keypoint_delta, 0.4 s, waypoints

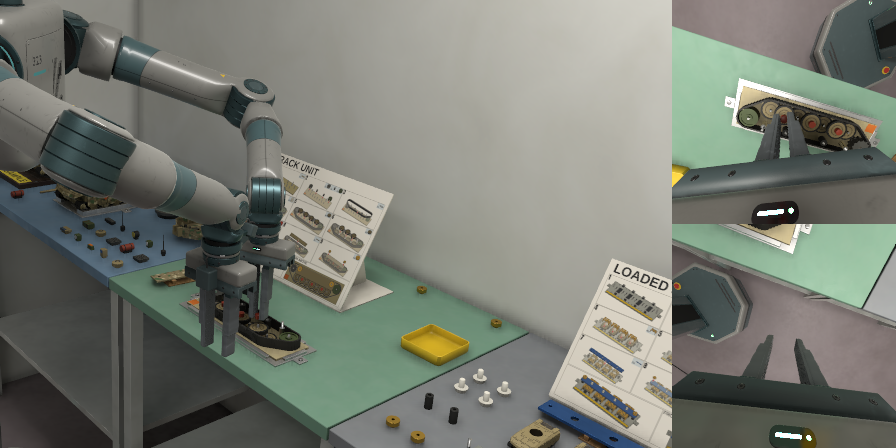R -153 731 1318, 0 100 1, 81 1 -59, 40. L -99 790 1574, 0 100 0, -93 0 37, 13. Base. Camera 1658, 3 35 94, 100 -8 0

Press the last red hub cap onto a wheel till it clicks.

R500500500 L500505500512500495488500505 B500500500
